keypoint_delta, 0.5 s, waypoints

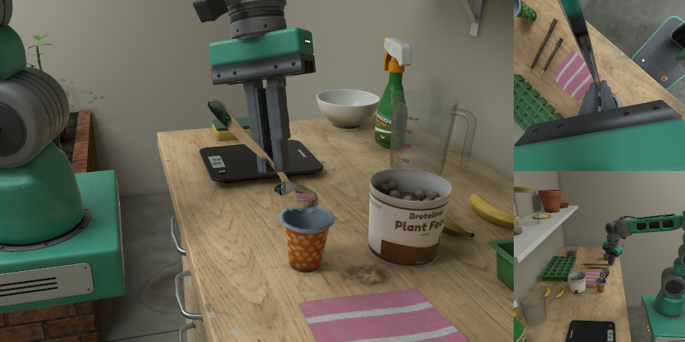R 20 243 591, 12 95 -30, -90 23 36, 9. Camera 1334, 0 40 92, 100 0 0

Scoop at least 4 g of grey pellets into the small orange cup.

R541495510511494495525486465
